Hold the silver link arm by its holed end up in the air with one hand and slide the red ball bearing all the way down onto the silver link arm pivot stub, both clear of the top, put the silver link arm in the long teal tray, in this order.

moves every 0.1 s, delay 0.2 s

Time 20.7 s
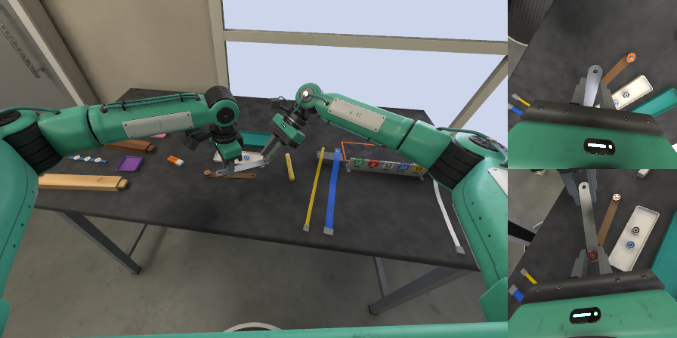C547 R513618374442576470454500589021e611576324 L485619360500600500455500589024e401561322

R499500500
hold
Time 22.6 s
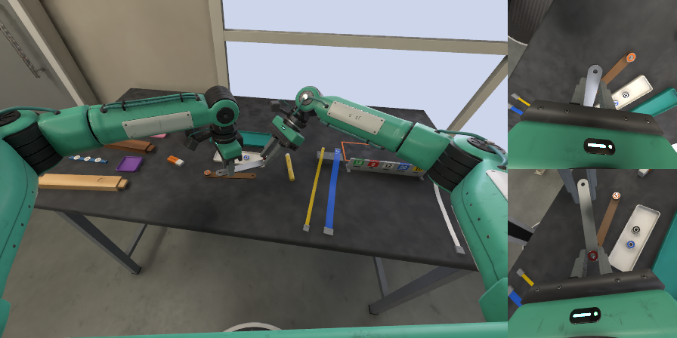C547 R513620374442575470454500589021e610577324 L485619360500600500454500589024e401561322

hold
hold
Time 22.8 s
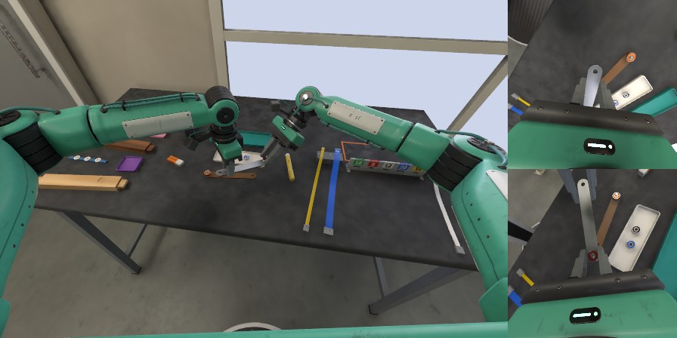C547 R513620374441576471454499589033e611577324 L485619360500600500455500589024e400561322

R502496500
R507490502
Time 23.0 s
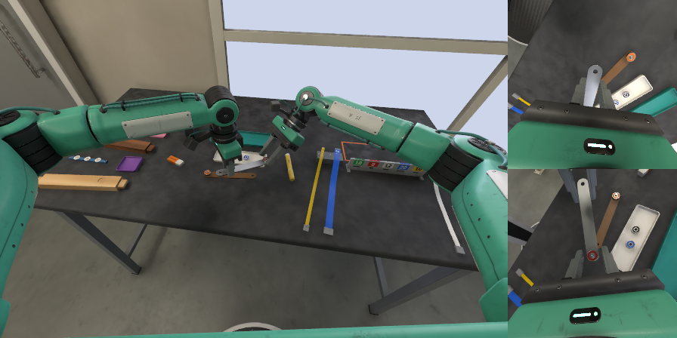C547 R513620374441576471454499589036e611577324 L485619360500600500455500589024e400561322

R514485506
R520483509
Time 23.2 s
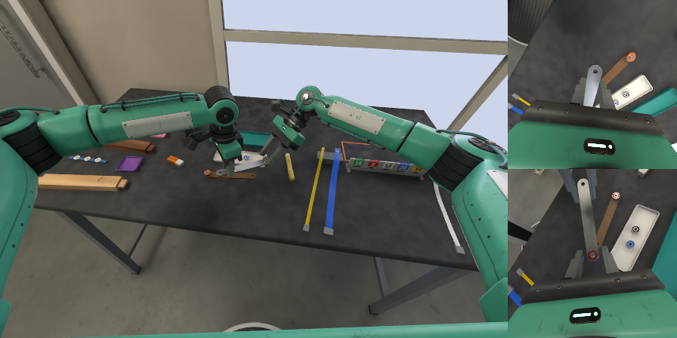C547 R514619375442576471454499589036e611576324 L485619360500600500455500589024e400561322

R520485509
R516488507
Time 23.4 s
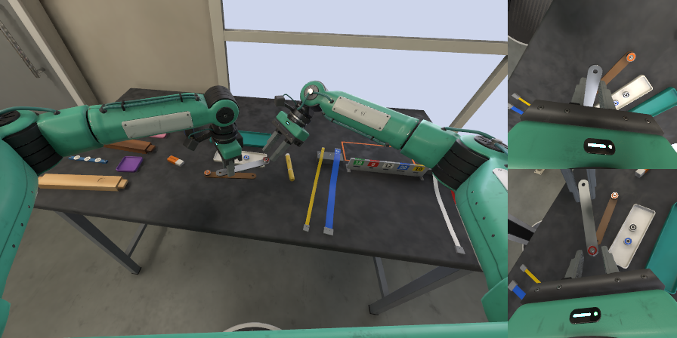C547 R518615377441576471454499589036e613574323 L485619360500600500455500589024e400561322

R510493504
R504496501
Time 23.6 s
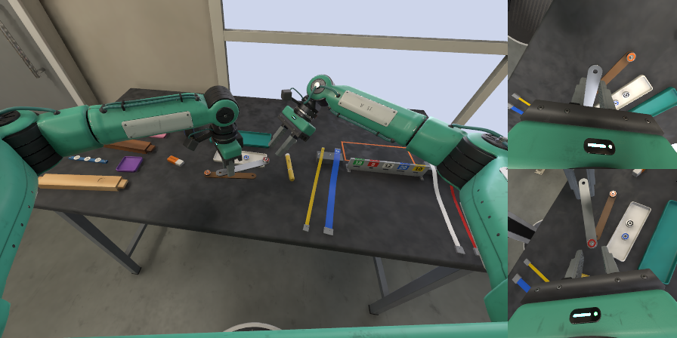C547 R521613378441576471454499589036e613574323 L485619360500600500455500589024e400561322

hold
hold
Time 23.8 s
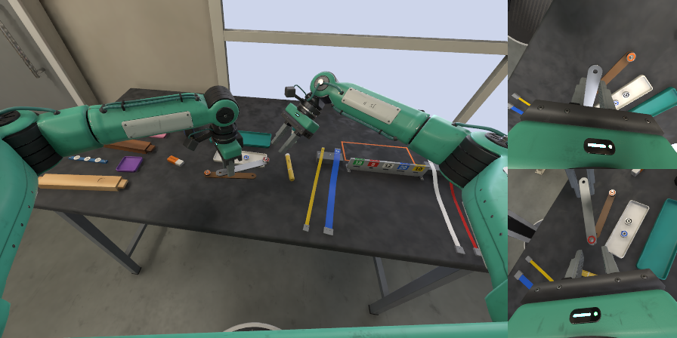C547 R523612379441576471454499589036e614573323 L485619360500600500455500589024e400561322

hold
R509493499 L499499512501503499500
R521487499 L497501526502507498500e507500503
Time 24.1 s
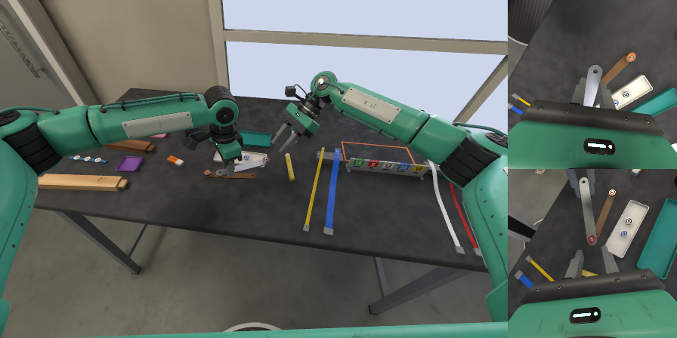C547 R523612379441576471454499589036e614573323 L485619360500600500455500589024e400561322

R532481500500501500500 L495502541503511498500e511500505
R536479500e516488492 L494502550504514497500e513502507
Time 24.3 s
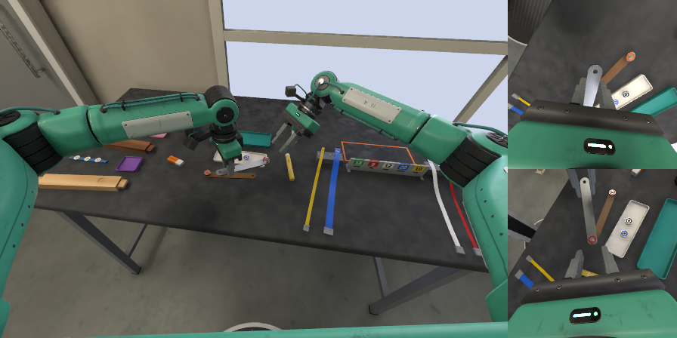C547 R524611379442576471454499589036e615572323 L485619362501600500456500590024e401561322

R531482500 L494502556505516497500e519505508
R521486500 L494502558505517497500e522504508
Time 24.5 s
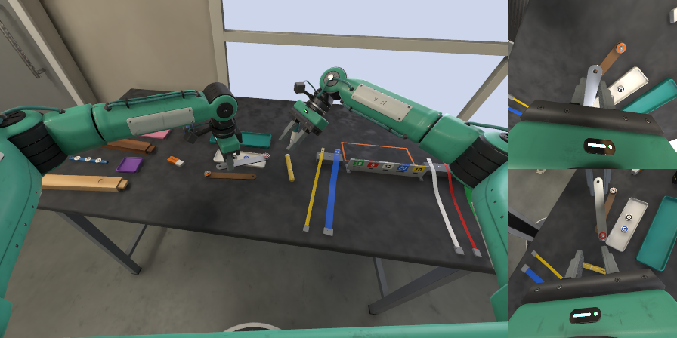C547 R532607379441576471455499589036e621569320 L484621373502600502466499594024e404562324

R510493499 L493503558505517497500e526504509
L493502559505516496500
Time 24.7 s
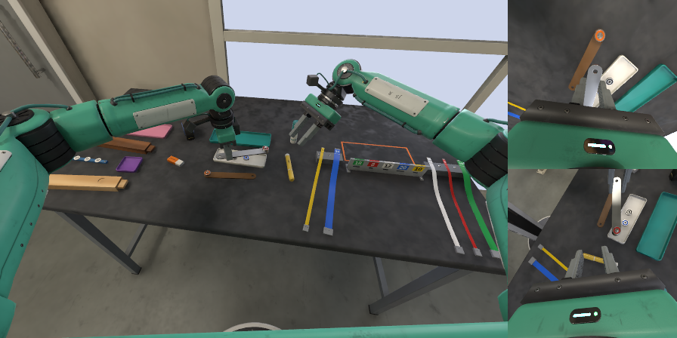C547 R537604380441576472455499589036e622568319 L482621382504600503474498597024e405562324

L493503559505517496500
L494505557505517497500
